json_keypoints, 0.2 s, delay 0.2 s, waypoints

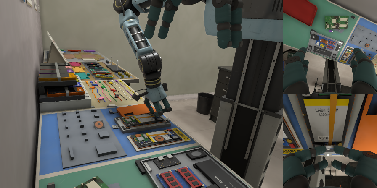R 150 -253 26, -28 9 -96, -33 -95 1, 14, tips 19 -15 109, 19 15 109, -19 12 107, -19 -12 108. L 449 22 350, 0 0 -100, 0 -100 0, 112, tips 19 66 131, 19 -66 131, -19 -66 131, -19 66 131. Base. Camera 726 201 356, -68 -66 -32, -71 70 7
{"right": {"points": [183.5, -263.2, 140.6, 155.4, -236.4, 25.7, 144.2, -268.7, 26.0], "thumb": [18.5, -15.2, 108.7], "index": [18.6, 15.2, 108.9], "middle": [-18.6, 12.3, 107.2], "ring": [-18.6, -11.9, 107.6]}, "left": {"points": [448.8, 21.8, 469.7, 448.8, -43.7, 349.6, 448.8, 88.0, 349.9], "thumb": [18.6, 66.1, 131.0], "index": [18.6, -66.1, 131.0], "middle": [-18.6, -66.1, 131.0], "ring": [-18.6, 66.2, 131.0]}, "base": [0.0, 0.0, 0.000]}

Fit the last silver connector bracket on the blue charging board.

{"right": {"points": [183.6, -263.1, 135.9, 153.3, -243.0, 21.1, 146.8, -261.9, 21.2], "thumb": [18.5, -14.1, 107.5], "index": [18.6, 11.4, 106.9], "middle": [-18.6, 12.0, 107.1], "ring": [-18.6, -12.0, 107.5]}, "left": {"points": [448.9, 21.8, 470.0, 448.9, -43.9, 349.9, 448.9, 87.8, 350.1]}, "base": [0.6, 0.1, 0.000]}
